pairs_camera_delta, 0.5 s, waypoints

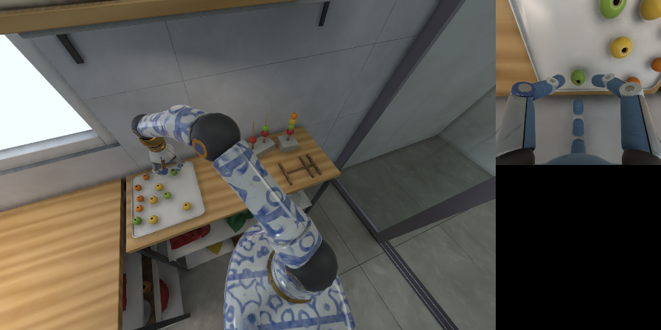R -329 8 775, -6 50 86, -99 -17 3, 48, tips 0 -32 147, 28 16 146, -28 16 146. Base. Camera 698, 0 -58 -81

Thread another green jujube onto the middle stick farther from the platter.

position x=-1 y=+16 z=+21 rotation rx=+0.0 ry=-0.1 rz=+0.0 grip=-14 thumb thumb_x=+0 thumb_y=+9 thumb_z=+0 index index_x=-6 index_y=-3 index_z=+0 middle middle_x=+6 middle_y=-3 middle_z=+0 | base forward=+0 left=+0 turn_left=+0.0
